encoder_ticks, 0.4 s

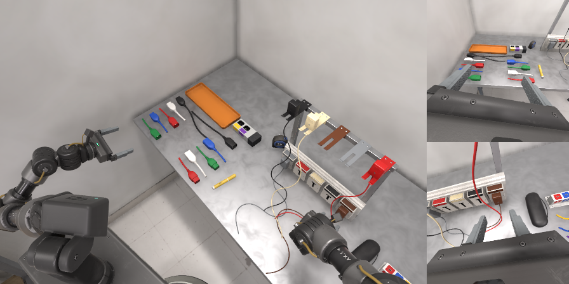R joints 102 41 -124 114 -53 -50 -12, 621 -326 186, 73 -16 -66, -22 -98 0, 50. L joints -38 48 55 140 -50 -16 -111, 403 469 269, 91 -16 -38, -25 -95 -19, 110. Torso joints 779. Camera 128 -306 1191, 42 41 -81, 62 -78 -7
3208,2512,632,3342,1446,1481,1910,50,1621,2590,2672,3637,1483,1864,783,110,779

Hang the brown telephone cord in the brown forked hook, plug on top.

3197,2552,626,3323,1516,1488,1822,50,1620,2592,2672,3640,1483,1862,786,110,779
